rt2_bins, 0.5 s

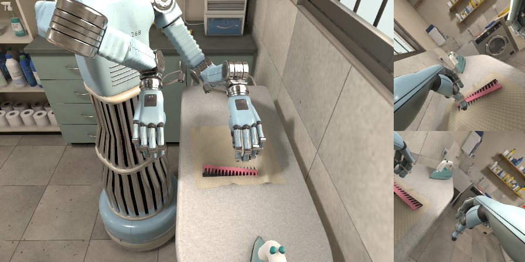R 412 -134 965, 1 0 -100, 73 -68 1, 45, tips 16 59 127, 24 120 128, 7 120 127, -11 121 123, -28 123 106. L 579 28 947, 12 -9 -99, -76 63 -15, 46, tips 16 -58 127, 25 -120 127, 7 -120 127, -11 -121 122, -28 -123 106. Camera 898 -481 1520, -53 55 -65, 72 70 1

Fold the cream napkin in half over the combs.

0 112 216 121 128 128 131 179 128 133 128 128 124 128 128 125 128 128 124 128 128 124 128 109 221 130 136 140 119 178 128 123 128 128 132 128 128 131 128 128 132 128 128 133 128
